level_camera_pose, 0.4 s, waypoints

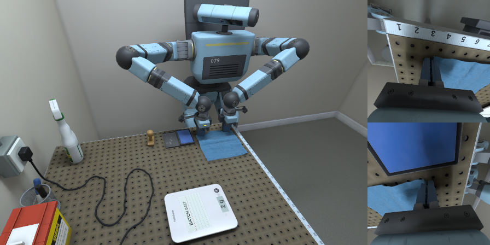R 98 638 773, 0 100 -1, -24 1 97, 2. L 236 635 812, 0 100 -1, 24 -1 -97, 2. Camera 651, 1 59 81, 100 -2 0
R524659443500600499476501597002 L559659453500600499524499403002

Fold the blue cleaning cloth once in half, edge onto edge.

R526646437500600500476500597000 L561646447500600500524500403000
